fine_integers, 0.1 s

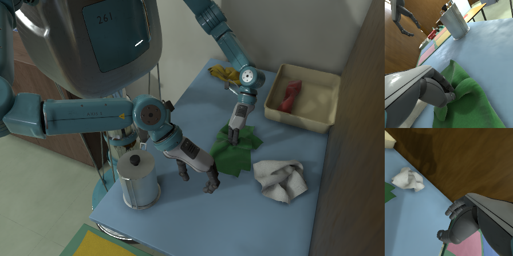R 531 -160 992, 0 0 -100, 97 25 0, 41, tips 15 19 124, 21 75 125, 4 75 125. L 446 159 824, 2 -4 -100, -32 95 -4, 0, tips 15 -43 122, 19 -56 124, 5 -56 124. Base. Camera 791 -495 1582, -45 55 -70, 77 63 0
53081,-15991,99245,-19198,-24865,-9,4107,1497,1881,12419,2103,7483,12527,383,7493,12523,44634,15886,82368,-5038,30905,-583,0,1464,-4310,12228,1939,-5642,12436,479,-5592,12405,0,0,0

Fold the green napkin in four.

53084,-15991,99242,-19197,-24865,-9,4093,1468,1934,12421,2094,7425,12522,391,7434,12514,44637,15896,82372,-5038,30906,-576,0,1564,-3810,12228,2039,-5942,12336,379,-6292,12405,-1,7,4
